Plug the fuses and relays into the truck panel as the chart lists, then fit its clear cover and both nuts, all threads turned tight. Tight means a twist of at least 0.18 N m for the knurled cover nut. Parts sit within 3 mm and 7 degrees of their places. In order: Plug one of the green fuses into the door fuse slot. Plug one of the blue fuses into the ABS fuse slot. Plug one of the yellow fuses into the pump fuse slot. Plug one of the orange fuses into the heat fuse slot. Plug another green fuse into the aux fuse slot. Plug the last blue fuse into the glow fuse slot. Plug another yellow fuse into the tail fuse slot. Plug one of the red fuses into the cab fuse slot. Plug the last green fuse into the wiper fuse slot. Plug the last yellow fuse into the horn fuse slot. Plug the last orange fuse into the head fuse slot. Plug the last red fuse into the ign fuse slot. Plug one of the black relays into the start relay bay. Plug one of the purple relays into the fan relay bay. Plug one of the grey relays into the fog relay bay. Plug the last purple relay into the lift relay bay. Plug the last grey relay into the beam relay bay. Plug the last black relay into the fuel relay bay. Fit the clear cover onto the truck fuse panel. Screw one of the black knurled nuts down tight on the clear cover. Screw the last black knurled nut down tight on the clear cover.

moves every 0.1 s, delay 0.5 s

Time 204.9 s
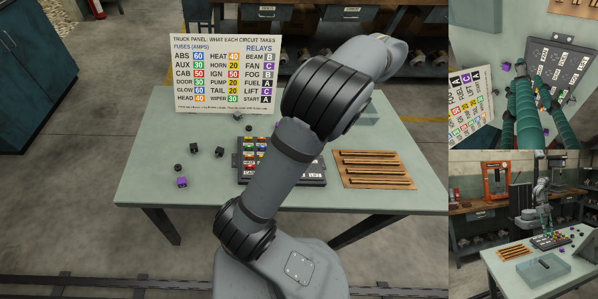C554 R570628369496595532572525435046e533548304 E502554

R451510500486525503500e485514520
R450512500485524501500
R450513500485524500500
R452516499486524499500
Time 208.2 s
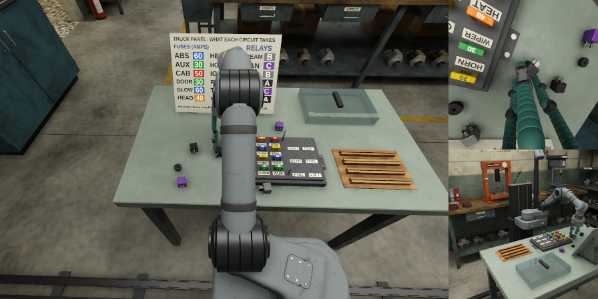C554 R500657367488596473462470412033e508568331 E502554

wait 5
R499500500
hold
hold
hold
R501496501500500500490
R501492502
R502487504
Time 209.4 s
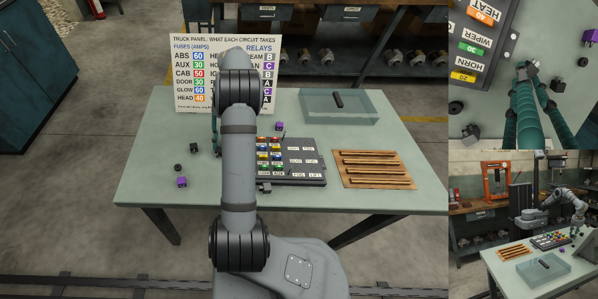C554 R500657367488596473462470412033e508568331 E502554

R502485505
R502488504
R501492502
hold
hold
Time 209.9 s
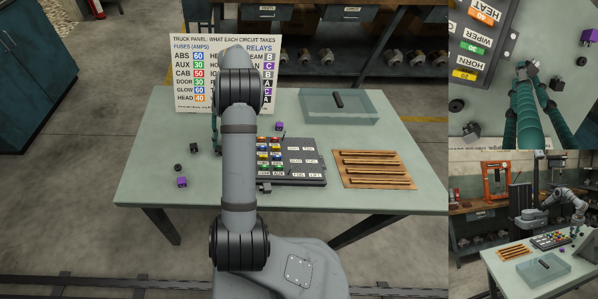C554 R500655367488596473462471412033e508568331 E502554

R500500500
hold
hold
hold
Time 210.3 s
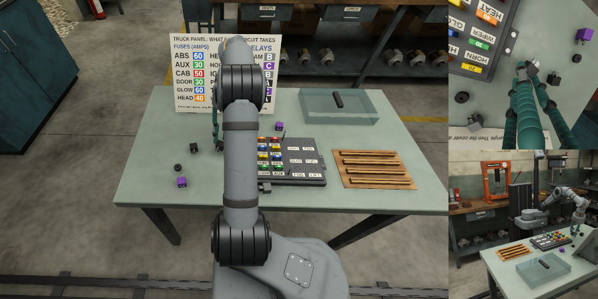C554 R501650369488596473462471412033e509566331 E502554

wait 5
R502493500500499502500e502502498
R505485500501496504500e506496497
R513477500503490509500
R521472500504485515500
R529471500506481520500
R532473500508478522500
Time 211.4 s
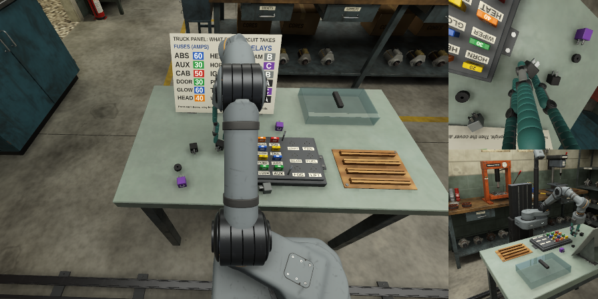C554 R501650369488596473462471412033e509566331 E502554

R533477499511477522500
R533479499513477522500
R533481500514478522500
R533483500516479522500
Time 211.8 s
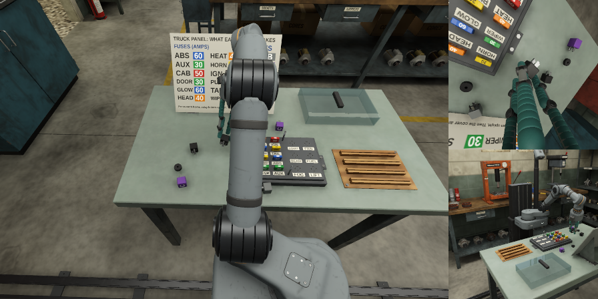C554 R506641369479595475478471407033e516562329 E502554

R533486500518479522500
R534487500520480522500
R534489500522481521500
R534492500524482521500
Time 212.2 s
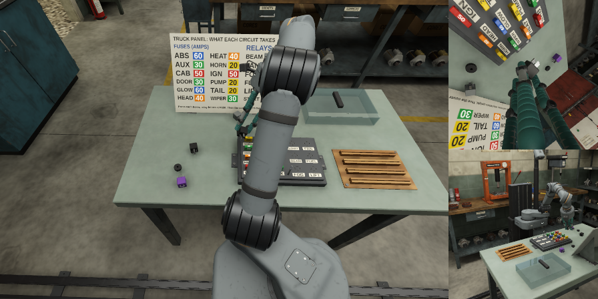C554 R520630368457588480518487403033e532557329 E502554

R534494499526483520500
R534497499527485519500
R534501499528487519500
R533506500529488518500
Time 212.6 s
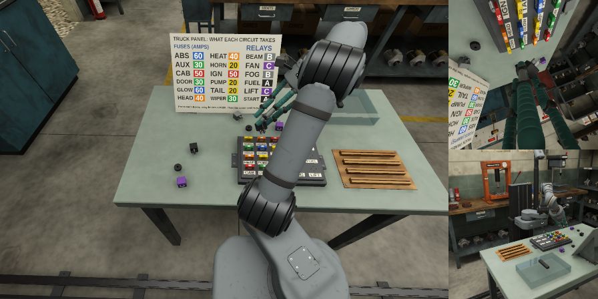C554 R534624368436575486546523414033e550556331 E502554

R533514500529490517500
R530523500528492515500e547533507
R524532500522495511500
R515537500515498507500
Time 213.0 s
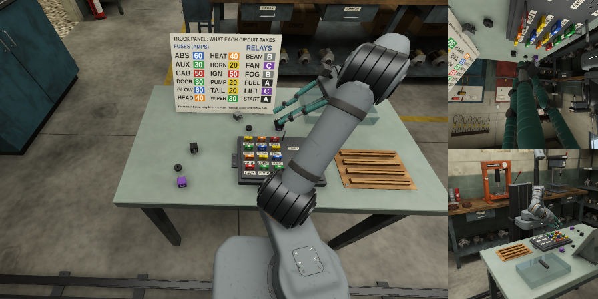C554 R549621368419558493551565444033e570560333 E502554

R507532500509499503500
R502522500
R500510500
R500503500
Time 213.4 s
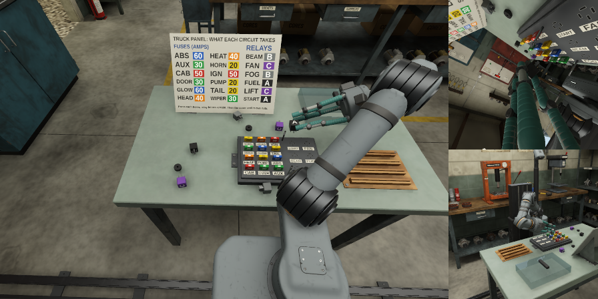C554 R563626368407536500536592485033e592570336 E502554

hold
hold
hold
hold
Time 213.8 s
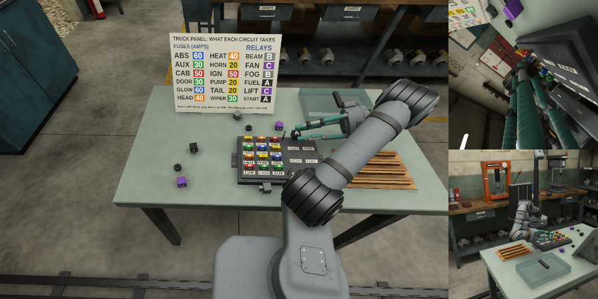C554 R567639368404529503529596500033e601582338 E502554

hold
R499504499500500501500
R498507498
R499508499
R500506500500501500500
R500505500
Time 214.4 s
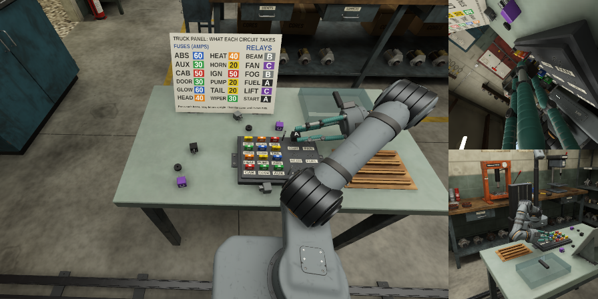C554 R567640368405530503530595500033e601582338 E502554

R500504500
R500503500
hold
hold
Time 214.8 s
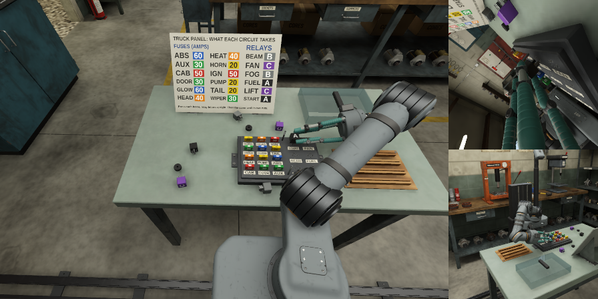C554 R567643367404529503529596500033e601583338 E502554

hold
hold
R500505500
R500509500
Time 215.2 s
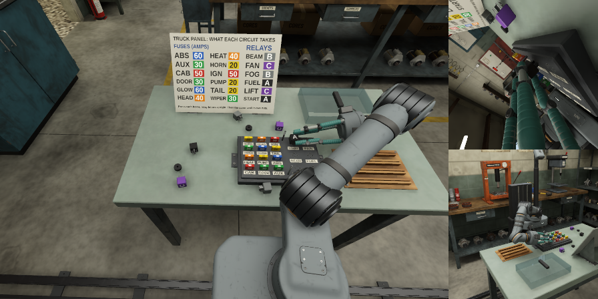C554 R567644368404529504529596500033e602585338 E502554

R500510500
R499511500
R499510500
hold
R499503500
R499499500
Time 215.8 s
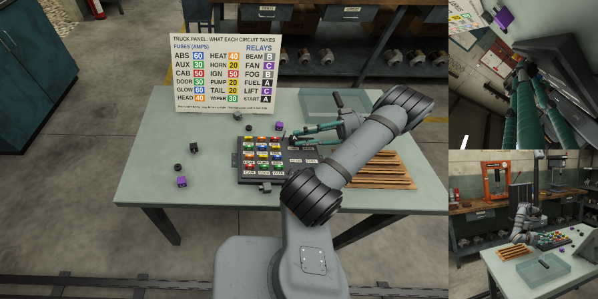C554 R567645368404528504528596499032e602586339 E502554

R499498500
hold
hold
hold
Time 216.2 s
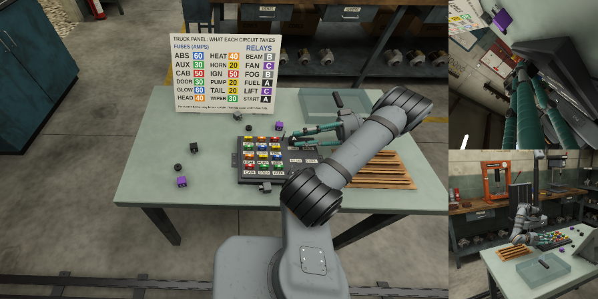C554 R567646368404528504528596499032e603587339 E502554

hold
R500498500500500501510
R500498500500500501506
R500500499500500500500
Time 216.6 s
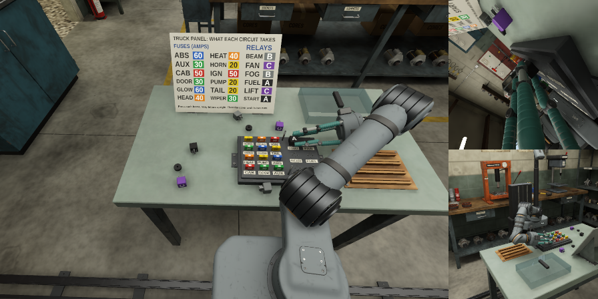C554 R567646367405530504530595500033e602585338 E502554

hold
hold
hold
hold
hold
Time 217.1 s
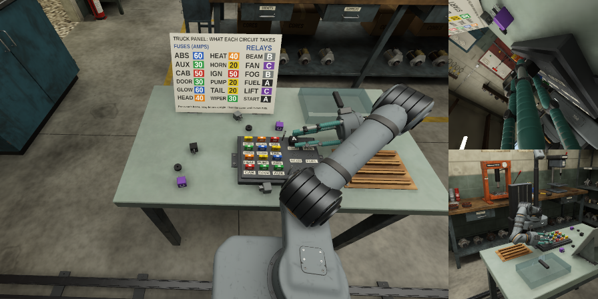C554 R567646368404529504529596500041e602585339 E502554

R501492500
R501483501501500499500
R503478505509498492500
R505478509517496485507
R506482512523494480500
R506488513526492477500e467471489
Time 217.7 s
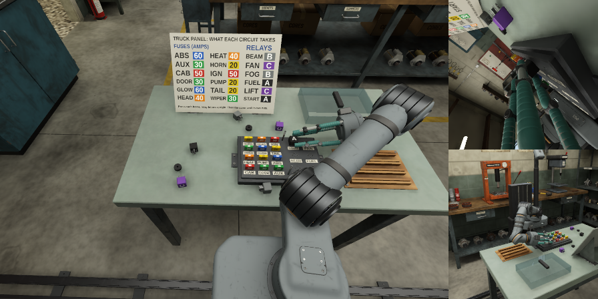C554 R567645367404529504529596499039e602585338 E502554

R504494513526489476500
R500497513524487475500
R498499512522485473500
R496500511521484472500
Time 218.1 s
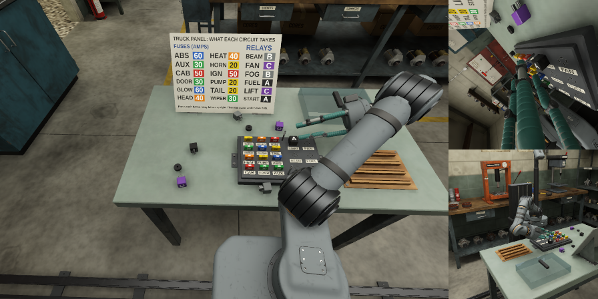C554 R569636370410543506543588517041e597575336 E502554

R493503511519482472500
R492505510516481472500
R490507510514480472500
R487508510512479472500
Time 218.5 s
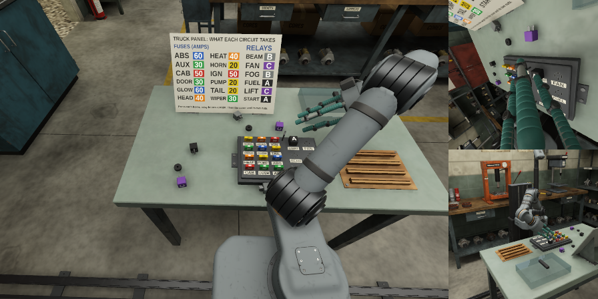C554 R570634376429569514564554554046e582564331 E502554

R484512509509479471500
R484516508506479471500
R484520508504482475500
R486522508502485480500
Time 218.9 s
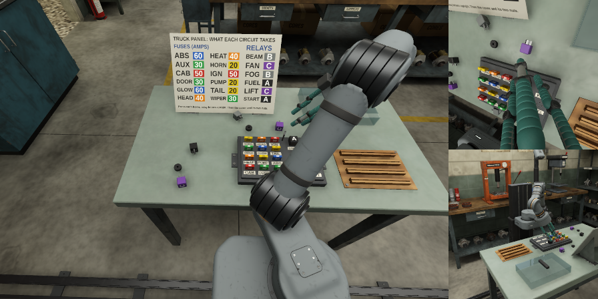C554 R567636380458589520558509581046e561554326 E502554

R491521507501490487500
R496517505500495493500
R500510502
hold
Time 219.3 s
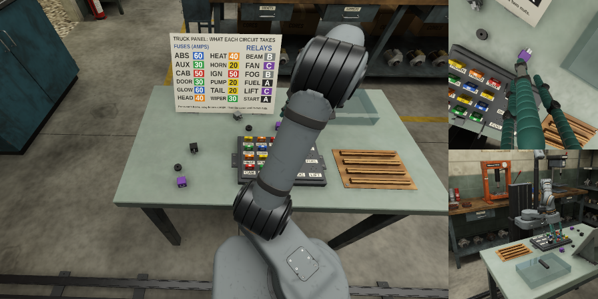C554 R560642384490597523527480594046e541550320 E502554

hold
R500500500
R500501500
R500505501500501500500
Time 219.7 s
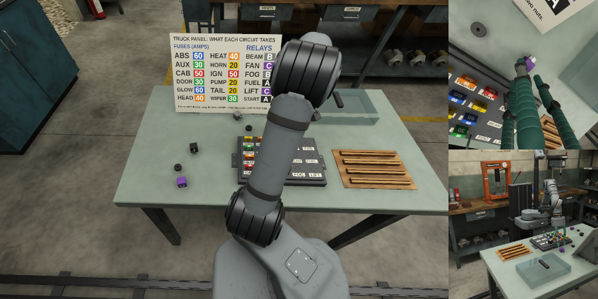C554 R557649387503597524512475596046e533551321 E502554

R501510502
R501514503
R501516503
R501513503
R500508502
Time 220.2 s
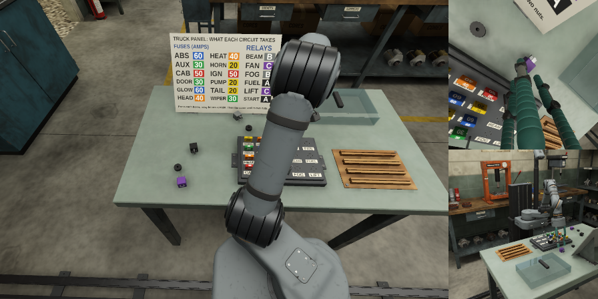C554 R557650387503597524512476596046e533551321 E502554

R500504501
hold
hold
R500501501500500500484
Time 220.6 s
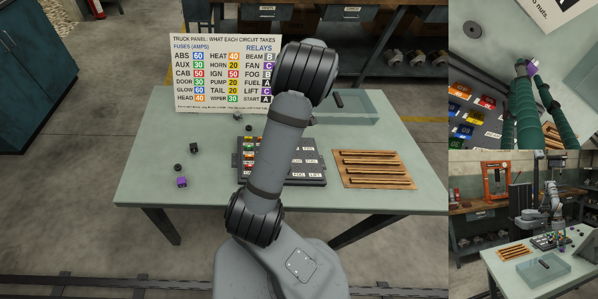C554 R557656388504597524513476596046e534554324 E502554

hold
hold
hold
hold
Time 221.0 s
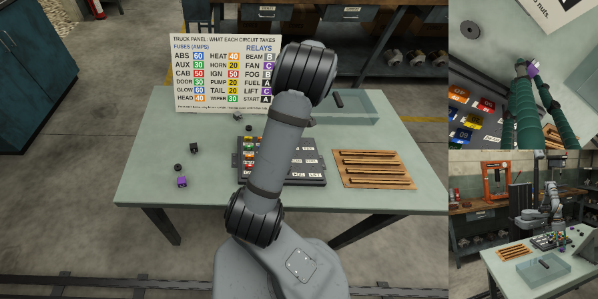C554 R557657389504597524513476596046e534555326 E502554

hold
hold
R500500500500500500506
hold
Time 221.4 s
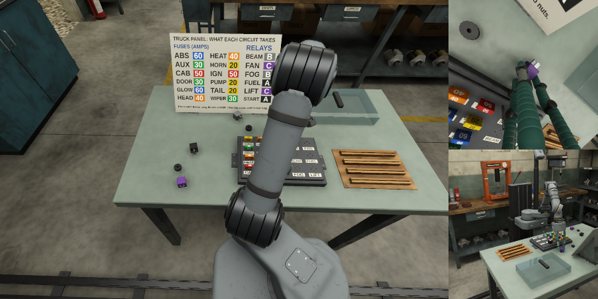C554 R557658389504597524513476596034e534555326 E502554

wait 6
R500497499500500500490
R500492498
R500487497
R499484496
R499487497
R500492498
R500496499
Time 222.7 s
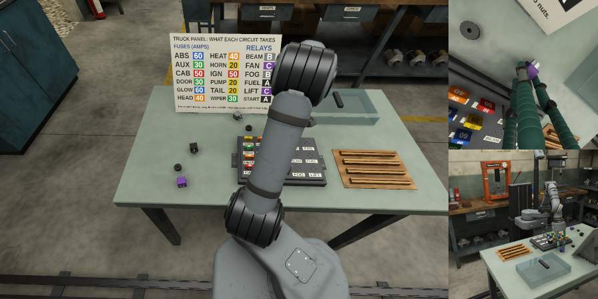C554 R557657389504597524513476596033e534554325 E502554

hold
hold
hold
hold
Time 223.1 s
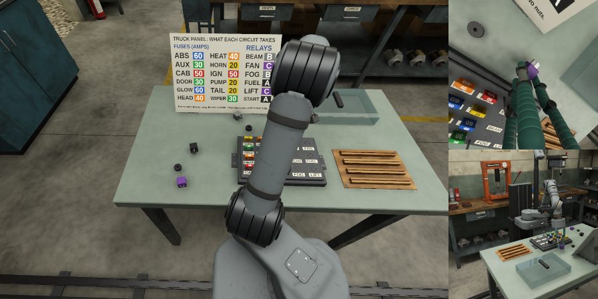C554 R557651387504597524513476596032e533552322 E502554

hold
R501494499500502502500
R503488498500505506500
R507485495499510513500e515500499
R511485492498515521500
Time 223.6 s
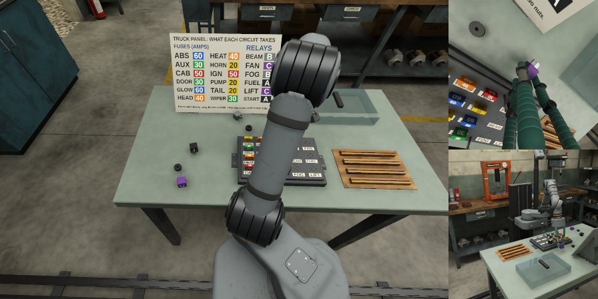C554 R557650387504597524513476596032e533551322 E502554

R513486490496518526500
R514489489494520528500
R514491489491521529500
R514492489489520529500
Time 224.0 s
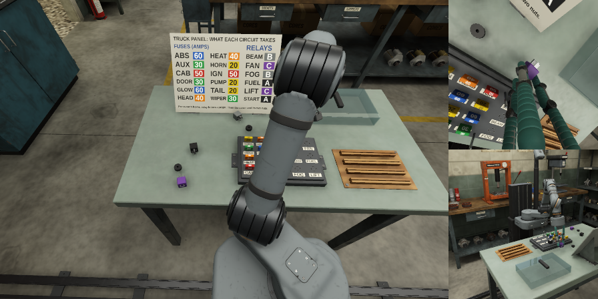C554 R558647386499597524519477595032e534551321 E502554

R514495488487519529500
R514497488485518528500
R514497489483517528500
R514498489481516528500
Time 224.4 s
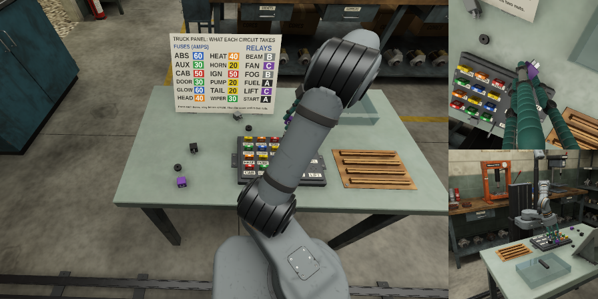C554 R563642382470593522550496586032e548552323 E502554

R514499488479514527500
R513500488477512526500
R513502489476510526500
R512503489475508525500
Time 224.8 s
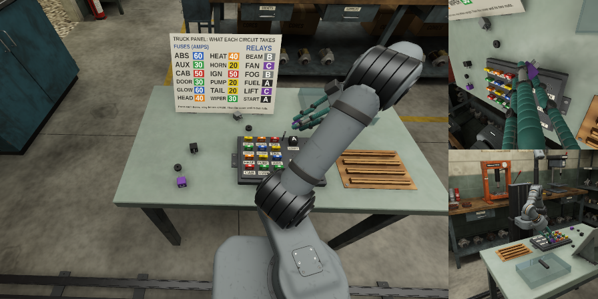C554 R569639377439578517565537566032e570558328 E502554

R511505489477506522500
R509506491480504518500
R506508494486502512500
R503509497493501506500
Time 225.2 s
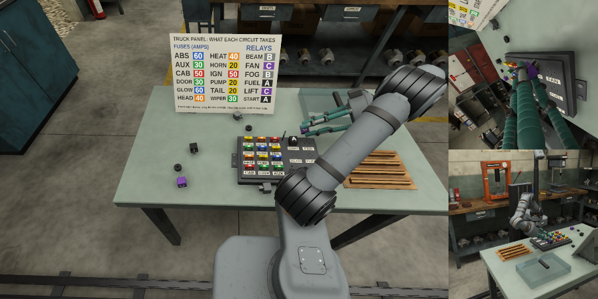C554 R575639372416553510553577535032e593570333 E502554

hold
hold
hold
R500500500499500500500
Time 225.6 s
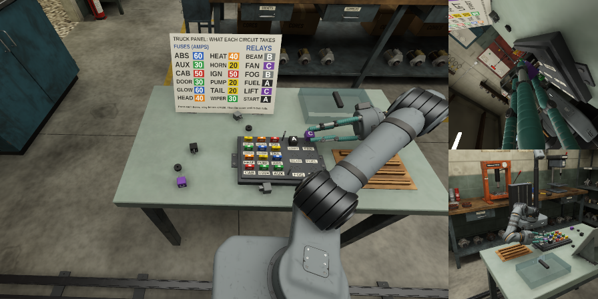C554 R579641368404527504527596503032e610586336 E502554

hold
R500501500
R500502500
R501504500
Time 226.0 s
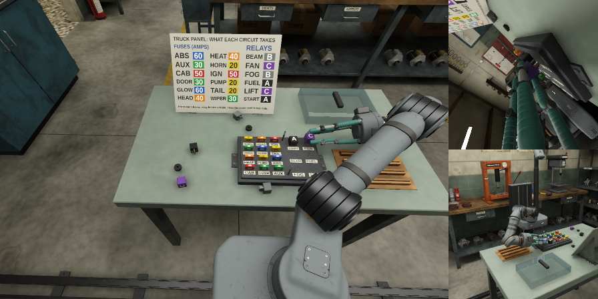C554 R580643367403524503524597500032e613590337 E502554

R501506500
R500507499
hold
hold
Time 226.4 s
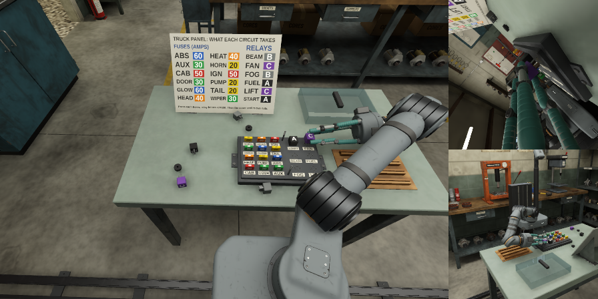C554 R580643367403524503524597499032e613590337 E502554

hold
hold
hold
R500505500
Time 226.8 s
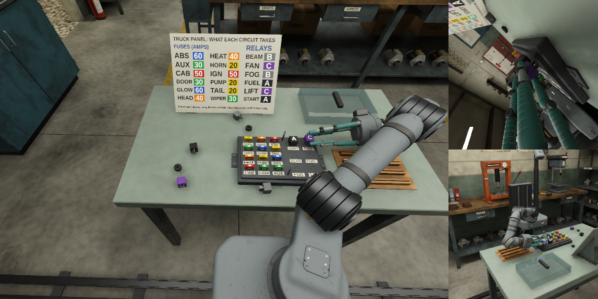C554 R580645367403523504523597499032e614592337 E502554

R500509500
R500511500
R499512500
R499510500500499498500
R499507500
R499503500
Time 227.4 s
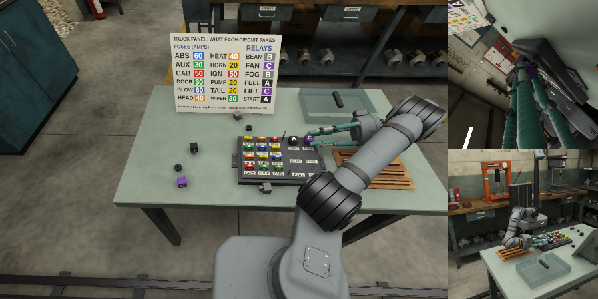C554 R580646368403523504523597499032e614593337 E502554

R499499500
hold
hold
R500499500
